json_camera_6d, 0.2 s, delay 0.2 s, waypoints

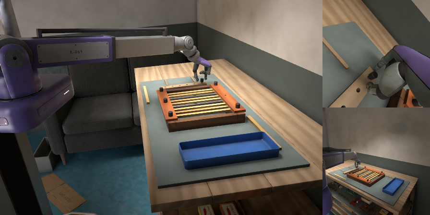R 219 -159 1431, 3 91 41, 92 -19 34, 17, tips 15 22 122, 15 73 123, 7 36 83, -8 31 77, -18 32 68. Base. Camera 521, -7 -91 -41
{"arm": {"position": [0.219, -0.159, 1.431], "rotation": [-0.385, -0.372, 0.845, 0.922, -0.186, 0.339], "gripper": 0.017, "thumb": [0.015, 0.022, 0.122], "index": [0.015, 0.073, 0.123], "middle": [0.007, 0.036, 0.083], "ring": [-0.008, 0.031, 0.077], "little": [-0.018, 0.032, 0.068]}, "base": [0.000, 0.000, 0.000]}

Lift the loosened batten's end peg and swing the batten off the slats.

{"arm": {"position": [0.220, -0.159, 1.431], "rotation": [-0.385, -0.372, 0.845, 0.922, -0.186, 0.339], "gripper": 0.017, "thumb": [0.015, 0.022, 0.122], "index": [0.015, 0.073, 0.123], "middle": [0.006, 0.036, 0.085], "ring": [-0.008, 0.031, 0.077], "little": [-0.018, 0.033, 0.071]}, "base": [0.000, 0.000, 0.000]}
